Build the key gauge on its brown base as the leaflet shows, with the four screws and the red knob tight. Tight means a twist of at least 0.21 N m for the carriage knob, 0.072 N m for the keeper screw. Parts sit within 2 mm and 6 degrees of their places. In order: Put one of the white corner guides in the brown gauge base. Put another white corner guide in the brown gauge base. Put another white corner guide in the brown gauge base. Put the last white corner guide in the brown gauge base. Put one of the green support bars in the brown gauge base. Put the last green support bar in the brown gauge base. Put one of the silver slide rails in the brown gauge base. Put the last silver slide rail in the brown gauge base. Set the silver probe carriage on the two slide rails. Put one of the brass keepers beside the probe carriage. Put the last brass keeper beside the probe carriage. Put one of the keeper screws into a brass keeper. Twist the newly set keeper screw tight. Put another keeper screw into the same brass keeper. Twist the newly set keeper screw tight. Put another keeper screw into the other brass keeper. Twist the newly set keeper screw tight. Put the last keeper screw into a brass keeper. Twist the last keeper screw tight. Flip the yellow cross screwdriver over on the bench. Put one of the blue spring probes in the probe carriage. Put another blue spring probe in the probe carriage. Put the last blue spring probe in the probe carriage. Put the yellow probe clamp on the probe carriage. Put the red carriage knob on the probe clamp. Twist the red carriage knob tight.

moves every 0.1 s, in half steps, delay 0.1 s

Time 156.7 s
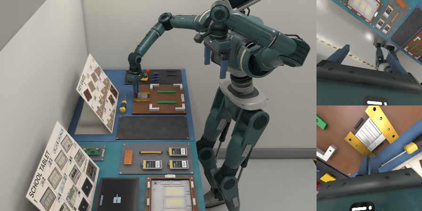C532 R467774722500600500439500420007e513681767 L552653548500600501465500594110e619632543

R500502500500604500500
R500502500500606500500
R500502500502604500500e498500498
R500502500502606500500
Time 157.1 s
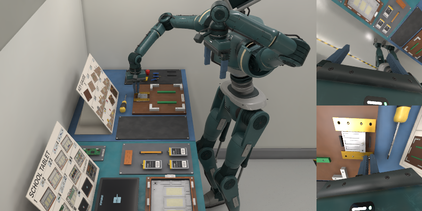C532 R468774722500600500401500484007e514682767 L553653548500600501465500594110e619632543

R498502500500604500500
R498502500500606500500
R498502500500604500500
R498502500500604502500e496498498
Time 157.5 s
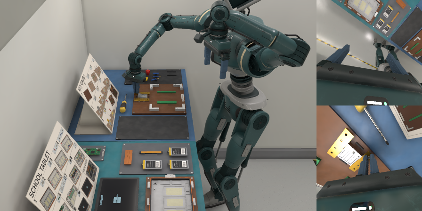C532 R468774722500600500418500558007e514682767 L553653548500600501465500594110e619632543

R498502500500606502500
R498502500500604500500
R498502500500604500500
R498502500500604500500
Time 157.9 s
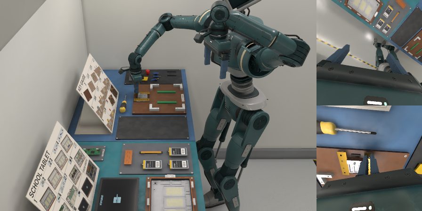C532 R468774722500600500481500598007e514682767 L553653548500600501465500594110e619632543

R498502500500598502512
R500500500500562500500
R500500500500524500500
hold
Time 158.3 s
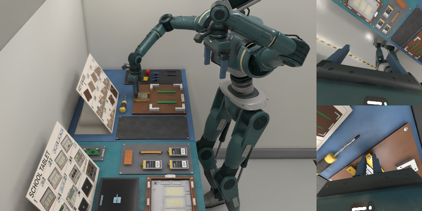C532 R467774722500600500543500590019e514683768 L552653548500600501465500594110e619632543

R500500498
R500500498500500500500
hold
hold
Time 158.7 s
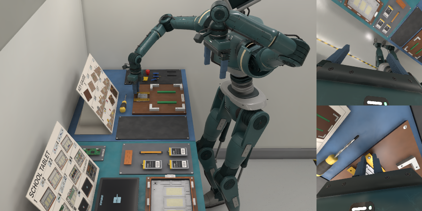C532 R467774722500600500545500589019e514683768 L552653548500600501465500594110e619632543

R500486500e502488504
R500470504500498500500e503482508
R496454520500492500500e512478519
R492450539500482500500e522478528
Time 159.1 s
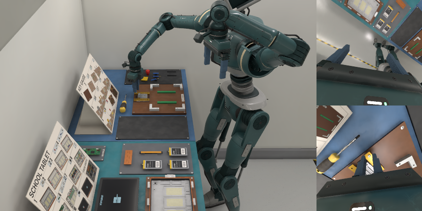C532 R467770722500600500544500590019e515681769 L552653548500600501465500594110e619632543

R484464571500464500500e525480530
R479486597500450500500
R478498610500446500500
R478500610500444498500
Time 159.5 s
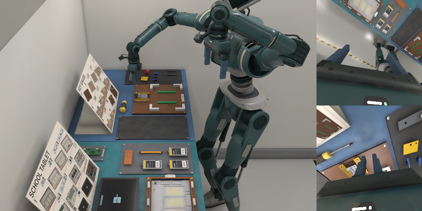C532 R464764738500600500518500598019e520678775 L552653548500600501465499594110e619632543

R476500610500444500500
R478500610500444500500
R478500609502444500500
R479504603502446500500
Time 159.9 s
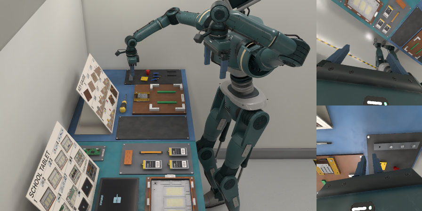C532 R459764762500600499477501597019e525677779 L552653548500600501465499594110e619632543

R483514581500458500500
R487524557500470500500
R494524528
R499518508
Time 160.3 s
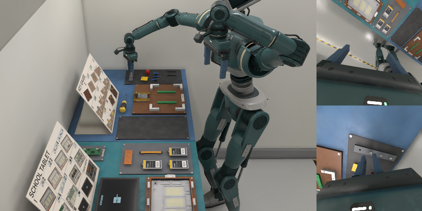C532 R456767777500600499452501588019e524679778 L552653548500600501465500594110e619632543

R500510500
hold
hold
hold
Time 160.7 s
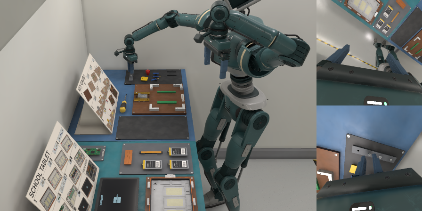C532 R456769778500600500452500588019e523681777 L552653548500600501465500594110e619632543

R500500500
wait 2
R500510500500498500500
R500520500e491502491
R500526500
R500524502
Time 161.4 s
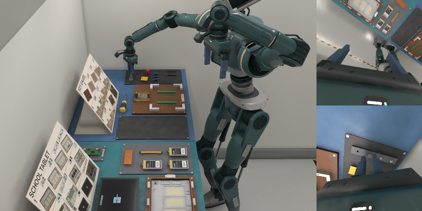C532 R456772778500600500451500587019e522681776 L552653548500600501465500594110e619632543

R502518502
R500508500
hold
R500502500
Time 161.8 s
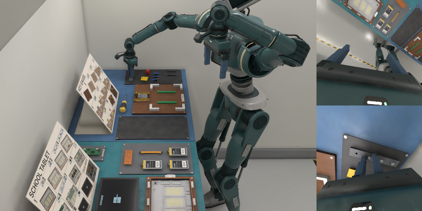C532 R456775778500600500451500587019e521682775 L552653548500600501465500594110e619632543

R500502500500500500481
R500500500
hold
hold
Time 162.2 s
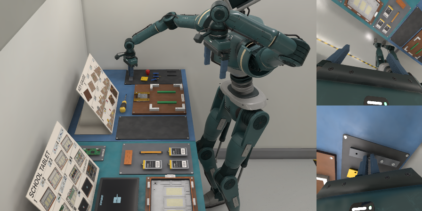C532 R456775778500600500451500587008e521683774 L552653548500600501465500594110e619632543

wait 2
R500488500
R500472500
R500454496
R505446490500494500500
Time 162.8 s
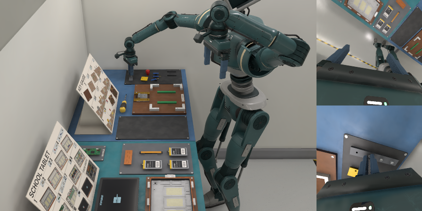C532 R456772778500600500451500587008e522681776 L552653548500600501465500594110e619632543

R512458477500466500500
R519478464500432498500
R524492454500410498500
R529498446500402500500
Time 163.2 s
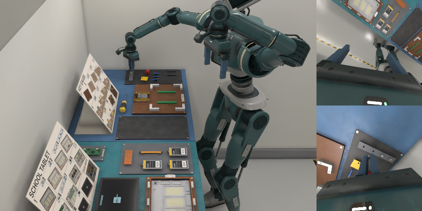C532 R458764773500600500431500573008e526677780 L552653548500600501465500594110e619632543

R531500445498402500500
R529500442498402498500
R529500442500400498500
R531500443500400500500e504492504
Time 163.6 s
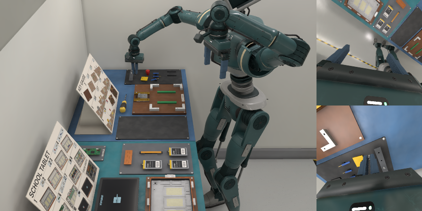C532 R465763762500600500400500509008e529676782 L552653548500600501465500594110e619632543

R531500443498400500500
R529500442498402500500
R531502443500402498500
R531500443500400498500
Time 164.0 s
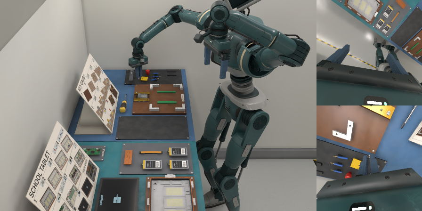C532 R471763749500600500420500440008e529675782 L552653548500600501465500594110e619632543

R529500442498402500500
R529500442498400500500
R529500442500402500500
R529500442500402500500e483498488
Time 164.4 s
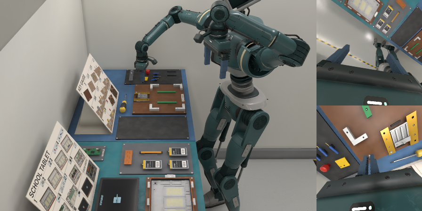C532 R477763737500600500482500402008e528676782 L552653548500600501465500594110e619632543

R529502446498402498500
R524502452498406500500
R521514462500430500500
R516524473500460500500
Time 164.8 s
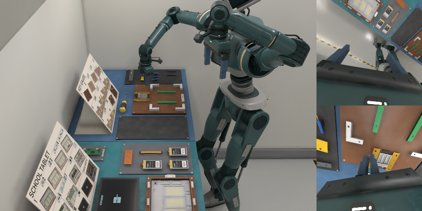C532 R483764726500600500550500414008e525676779 L552653548500600501465500594110e619632543

R509524487500482498500
R502516496
R500508500
R500504500
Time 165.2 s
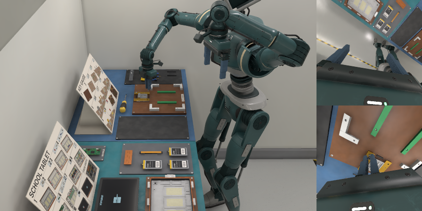C532 R485768722501600500566500425008e522678777 L552653548500600501465500594110e619632543

hold
hold
hold
R496504500
R494506497
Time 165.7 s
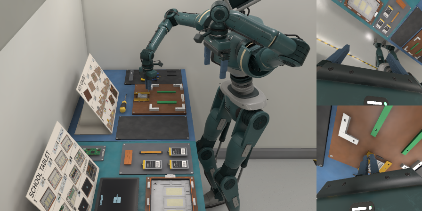C532 R485769722500600500566500425008e522679777 L552653548500600501465500594110e619632543

R494508497500500502500
R494508497
R498508500
R500506500
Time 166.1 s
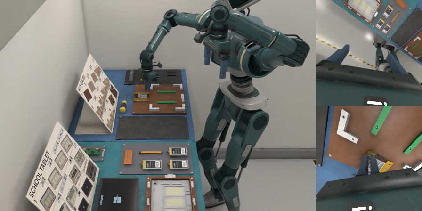C532 R484770722500600500566500425008e522679776 L552653548500600501465500594110e619632543

R500504500
hold
hold
hold
R500506500
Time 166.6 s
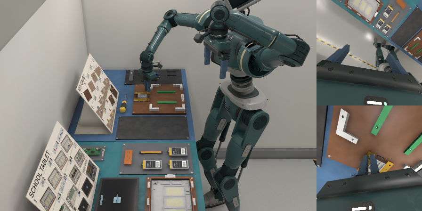C532 R484771722500600500566500425008e521680776 L552653548500600501465500594110e619632543

R500510500
R500514500
R500512500500508500500
R500508500500546500500
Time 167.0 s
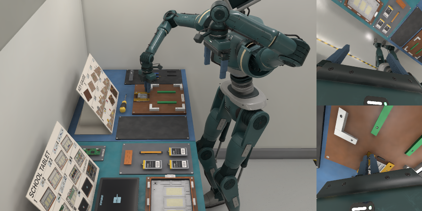C532 R484773722500600500565500424008e521680775 L552653548500600501465500594110e619632543

R500502500500586500500
R500502500500606500500
R500502500500610500500e500500500
R500502500500612500500
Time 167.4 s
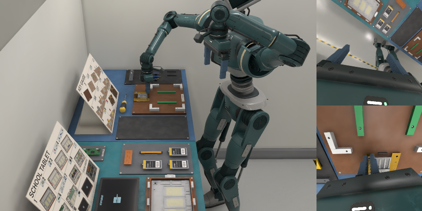C532 R484774722500600500510500400008e521681775 L552653548500600501465500594110e619632543

R500500498500612500500
R500500498500612500500
R500500498500612500500
R500500498500612500500e498502498
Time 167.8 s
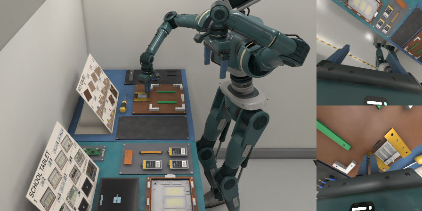C532 R484774722500600500434500425008e522682775 L552653548500600501465500594110e619632543

R500502498500612500500
R500500498500612500500
R498500498500612502500
R498500498500612502500
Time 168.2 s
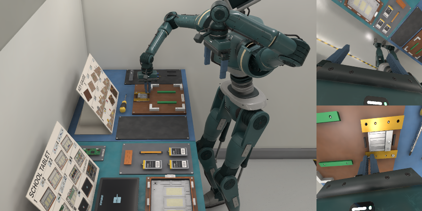C532 R485774722500600500400500496008e522683775 L552653548500600501465500594110e619632543

R498500498500612502500e500500500
R498500498498612500500
R498500498498612500500
R498500498500612502500
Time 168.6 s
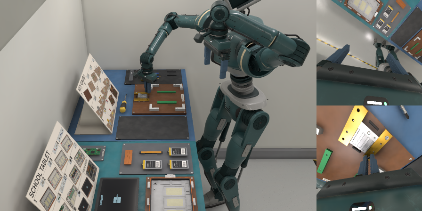C532 R485774722500600500429500571008e522683776 L552653548500600501465500594110e619632543

R498500498500610502500
R498500498500612502500e500500500
R498500498500612502500
R498500498500612500500
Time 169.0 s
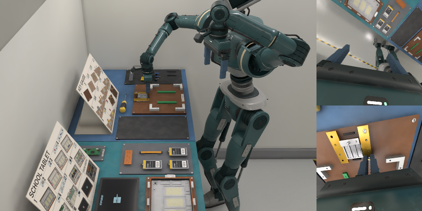C532 R485774722500600500503500600008e523684776 L552653548500600501465500594110e619632543

R498500498500612500500
R498500500500610502500
R498500500500612502500
R498500500500612502500e500500500
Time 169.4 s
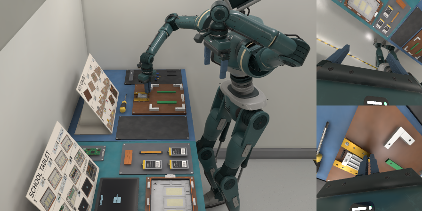C532 R485774722500600500575500566008e523685776 L552653548500600501465500594110e619632543

R498500500500610502500
R498500500500610502500
R498500500500604500510
R498500500500568500504
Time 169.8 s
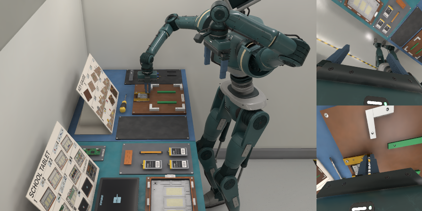C532 R484774722500600500600500492009e524686776 L552653548500600501465500594110e619632543

R502500500500526500500
R502500500
hold
hold
hold
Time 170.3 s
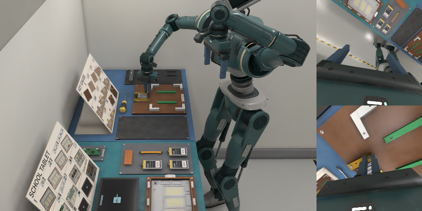C532 R484774722500600500596500472012e524686776 L552653548500600501465500594110e619632543

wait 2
R500498500500454500500
R500498500500408500500
R500498500500388500500e496490500
R500498500500388500500
